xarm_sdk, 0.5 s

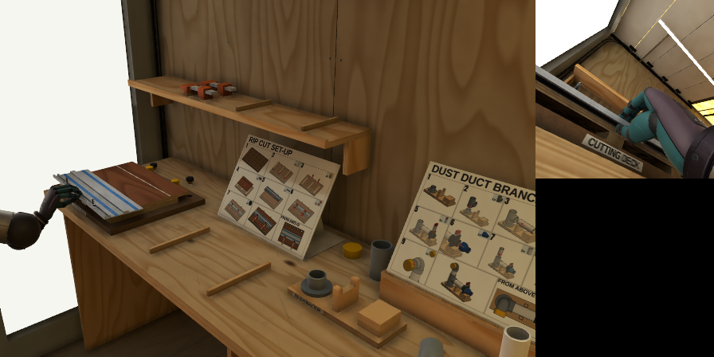R 632 160 67, 100 -2 -8, 8 0 100, 5, tips 15 33 125, 20 52 126, 4 53 125, -14 53 122, -27 50 109. Base. Camera -14 -1583 811, 62 69 -37, 75 -67 -1
arm.set_servo_cartesian([632.2, 160.2, 67.2, 94.3, 0.1, 89.1])
arm.set_gripper_position(43)
arm.move_thumb(14.6, 32.5, 124.5)
arm.move_index(20.0, 52.0, 125.6)
arm.move_middle(3.8, 52.7, 125.1)
arm.move_ring(-13.5, 53.3, 122.2)
arm.move_little(-27.5, 49.9, 109.3)
base.move(0.0, 0.0, 0.0)

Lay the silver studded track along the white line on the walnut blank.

arm.set_servo_cartesian([635.1, 159.8, 60.8, 94.1, -0.3, 89.2])
arm.set_gripper_position(107)
arm.move_thumb(14.6, 27.8, 124.8)
arm.move_index(19.7, 56.8, 125.8)
arm.move_middle(3.7, 57.3, 125.5)
arm.move_ring(-13.4, 57.4, 122.4)
arm.move_little(-27.4, 53.5, 109.6)
base.move(-0.1, 0.0, 0.0)
